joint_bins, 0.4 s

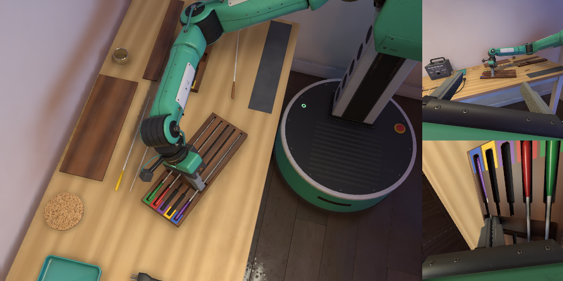R joints 35 62 -25 80 -85 85 24, 607 -497 21, 19 50 -85, -29 -80 -53, 2. L joints 57 13 -18 78 -69 85 -70, 662 43 307, -17 -98 -7, -93 18 -33, 110. Torso joints 585. Camera 1016 -390 1132, -44 -9 -90, -25 97 3

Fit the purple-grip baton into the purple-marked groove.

132 130 129 130 130 132 131 0 128 128 128 128 128 128 128 255 128
